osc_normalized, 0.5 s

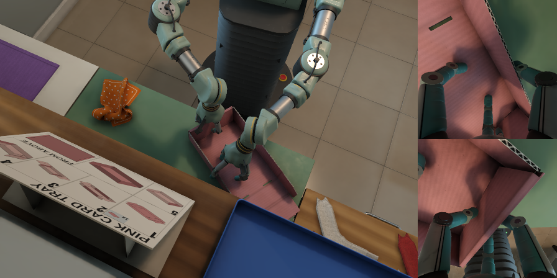R 581 -64 27, -1 0 -100, -65 -76 0, 15, tips 0 -27 145, 7 7 144, -6 7 143. L 735 37 27, 30 -26 -92, 70 -59 40, 88, tips 0 56 147, 42 -24 146, -45 -23 146. Base. Camera 1122 55 1191, -38 -8 -92, -28 96 3

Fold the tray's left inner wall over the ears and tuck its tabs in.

[0.000, 0.000, 0.000, 0.000, 0.000, 0.000, 0.92, 0.006, 0.032, -0.018, -0.029, -0.019, -0.026, 0.021, -0.019, -0.021, 0.000, 0.000, 0.000, 0.000, 0.000, 0.000, -0.23, 0.000, 0.000, 0.000, 0.000, 0.000, 0.000, 0.000, 0.000, 0.000, 0.000, 0.000, 0.000]
